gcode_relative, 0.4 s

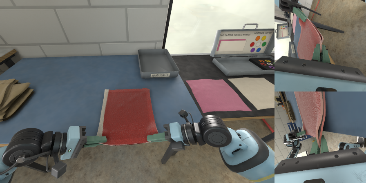R 385 -71 816, 15 83 -53, 4 -54 -84, 5. L 390 114 818, 23 -80 -56, -23 51 -83, 5. Base. Head -4 45. Camera 217 -6 1244, 71 -5 -71, -7 -100 0

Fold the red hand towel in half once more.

T1 G91 G1 X3.3 Y0.6 Z9.0 A2.9 B8.2 C-3.4 S0.0
T2 G91 G1 X3.2 Y1.2 Z9.3 A-2.9 B7.2 C2.9 S0.2
